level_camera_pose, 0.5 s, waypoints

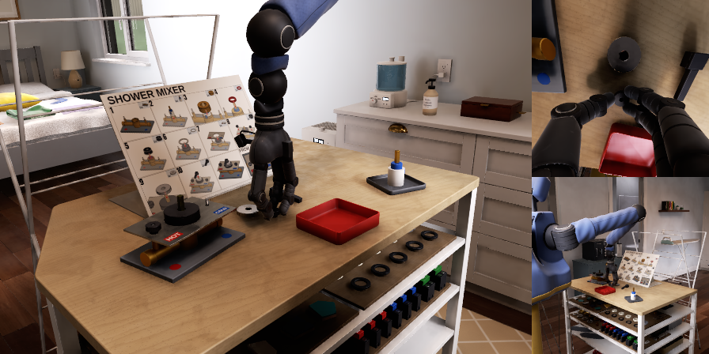R 2 389 908, 1 100 2, 58 -2 82, 12, tips 0 -20 176, 15 16 178, -15 15 177. Camera 420, -1 33 94, 100 4 0
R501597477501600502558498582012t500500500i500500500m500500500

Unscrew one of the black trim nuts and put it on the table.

R501598477501600502557498582000t500512496i500488496m500492497
